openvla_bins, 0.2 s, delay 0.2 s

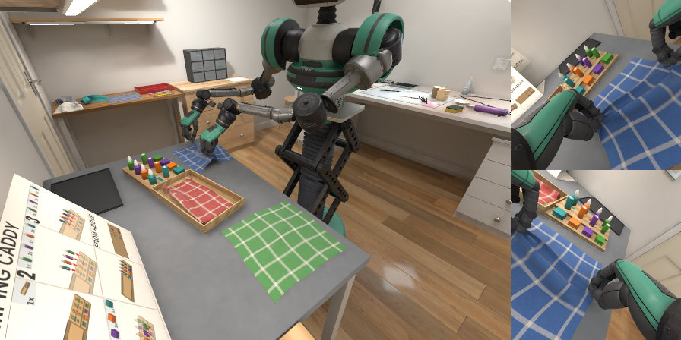R -309 -152 1164, 5 87 49, -73 36 -58, 0, tips 17 49 121, 24 54 126, 6 48 122, -10 43 56, -22 41 51. L -194 -74 1022, -2 84 55, 89 -23 39, 0, tips 15 -48 121, 22 -52 125, 5 -51 123, -10 -43 56, -22 -42 51. Base. Camera 512, -2 -85 -52

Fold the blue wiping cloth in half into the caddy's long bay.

129 132 129 128 128 128 74 128 128 128 128 131 127 127 131 128 128 128 128 128 128 128 128 128 128 128 128 128 0 128 128 128 128 128 128 128 128 128 128 128 128 128 128 128 128 128 128
